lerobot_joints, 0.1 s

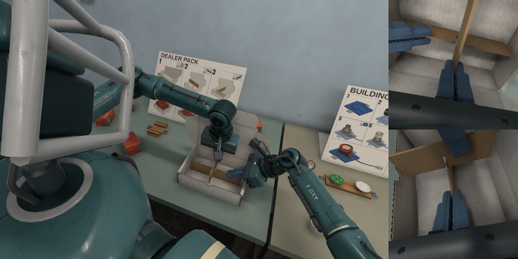R joints 70 47 -78 93 -58 66 -70, 450 -91 827, -19 73 -65, 97 25 0, 2. L joints 99 8 -96 90 88 -87 97, 457 -33 866, 18 5 -98, -25 97 0, 2. Torso joints 271. Base. Camera 4 -250 1387, 63 45 -63, 60 -80 4
{"right_j1.pos": 70.4, "right_j2.pos": 47.0, "right_j3.pos": -77.6, "right_j4.pos": 93.3, "right_j5.pos": -58.0, "right_j6.pos": 66.5, "right_j7.pos": -69.9, "right_grip.pos": 2, "left_j1.pos": 98.8, "left_j2.pos": 7.5, "left_j3.pos": -95.8, "left_j4.pos": 89.8, "left_j5.pos": 88.4, "left_j6.pos": -86.8, "left_j7.pos": 96.7, "left_grip.pos": 2, "t1.pos": 270.8, "forward.pos": 0.0, "left.pos": 0.0, "turn_left.pos": 0.0}

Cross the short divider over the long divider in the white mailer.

{"right_j1.pos": 70.4, "right_j2.pos": 47.0, "right_j3.pos": -77.6, "right_j4.pos": 93.3, "right_j5.pos": -58.0, "right_j6.pos": 66.5, "right_j7.pos": -69.9, "right_grip.pos": 0, "left_j1.pos": 98.2, "left_j2.pos": 7.5, "left_j3.pos": -96.2, "left_j4.pos": 89.9, "left_j5.pos": 87.8, "left_j6.pos": -86.3, "left_j7.pos": 96.9, "left_grip.pos": 0, "t1.pos": 270.8, "forward.pos": -0.1, "left.pos": -0.2, "turn_left.pos": 0.0}
